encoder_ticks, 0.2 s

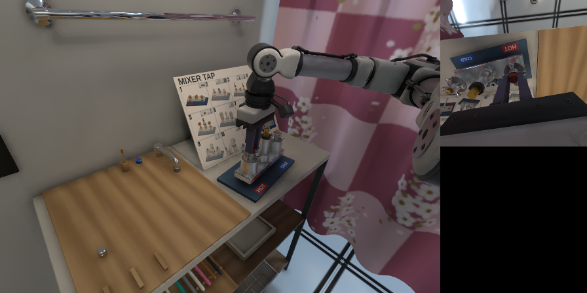R joints 67 88 -86 129 92 -95 45, 610 -18 132, -1 0 -100, -30 95 0, 18. Torso joints 658. Base. Camera 232 351 451, 70 -49 -53, -54 -84 5
2810,3049,1070,3515,3091,968,2555,18,658,0,0,2048

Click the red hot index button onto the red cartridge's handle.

2810,3051,1074,3514,3095,966,2554,33,658,0,0,2048
